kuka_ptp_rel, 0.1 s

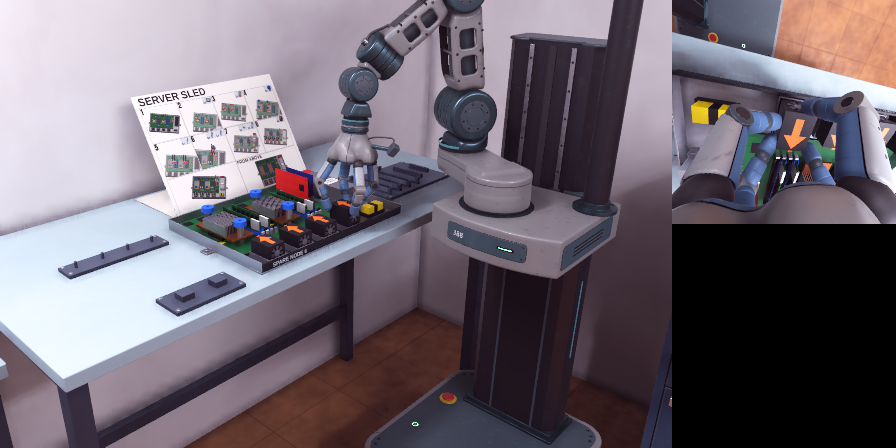R joints 118 -86 0 138 -7 36 4, 237 -266 58, 14 3 -99, 84 -53 10, 44, tips 0 -16 155, 42 0 157, 0 48 157, -24 0 156. Torso joints 581. Base. Camera 1237 655 584, -66 -64 -39, -69 72 0

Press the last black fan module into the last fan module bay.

PTP_REL {A1 -0.10, A2 0.02, A3 0.29, A4 0.16, A5 0.05, A6 -0.45, A7 0.01}
GRIP(28.9)
SET_index({index_x 0.0, index_y 1.0, index_z -0.1})
